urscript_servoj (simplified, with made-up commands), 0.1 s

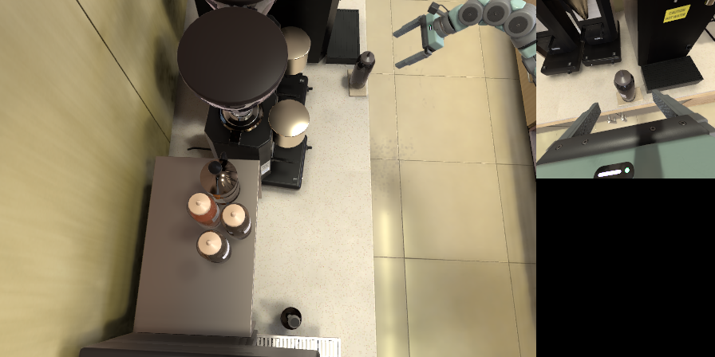R joints 21 12 31 15 76 -28 134, 601 -459 239, 62 0 -79, 1 -100 1, 110. Torso joints 544. Base. Camera 1015 353 1398, 1 -28 -96, -100 -4 0
servoj([0.3751, 0.2151, 0.5365, 0.2670, 1.3264, -0.4857, 2.3413])
rq_move(0)
set_torso([0.544])
set_base([0.000, 0.000, 0.0000])

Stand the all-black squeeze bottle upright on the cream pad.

servoj([0.3814, 0.2172, 0.5336, 0.2654, 1.3294, -0.4876, 2.3352])
set_base([0.000, 0.000, -0.0003])
